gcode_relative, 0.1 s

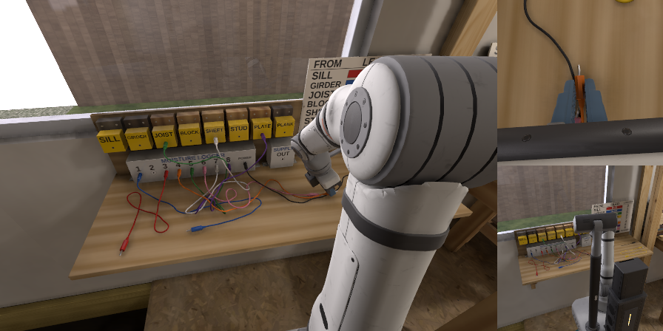R 464 -191 27, 7 -49 -87, -99 -15 0, 11. Base. Head -9 38. Camera 9 137 512, 78 -12 -61, -15 -99 0

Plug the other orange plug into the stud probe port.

G91 G1 X0.2 Y1.8 Z10.5 A0.0 B0.0 C0.0 S0.1
